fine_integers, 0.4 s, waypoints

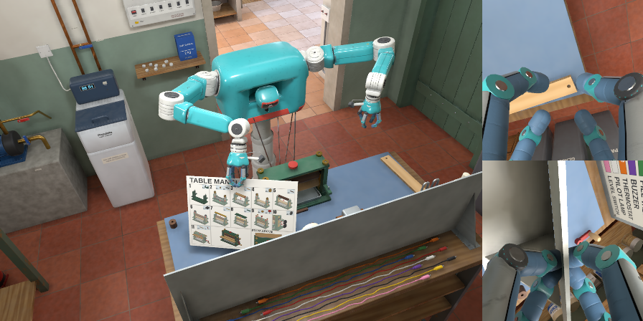R 575 -303 307, 44 -26 -86, 19 -91 37, 2, tips 0 -7 119, 8 0 120, 0 9 120, -8 0 120. L 398 372 263, 0 0 -100, -90 -44 0, 35, tips 0 24 123, 24 0 123, 0 -25 123, -24 0 123. Base. Camera 1503 -507 1292, -72 18 -67, 31 95 -8
57473,-30314,30708,27190,3791,5875,203,0,-667,11882,795,0,11954,0,876,11971,-771,0,12002,39837,37208,26271,-26623,16625,26,3545,0,2432,12278,2400,0,12271,0,-2453,12280,-2428,0,12276,0,0,0

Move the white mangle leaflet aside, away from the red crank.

63567,-28127,30508,26564,9391,6905,0,-100,735,10881,-1806,100,9853,-200,-1823,9767,2029,100,9500,39832,37223,26271,-26622,16621,21,3572,0,2363,12283,2447,0,12257,0,-2468,12278,-2439,0,12271,-1,0,0
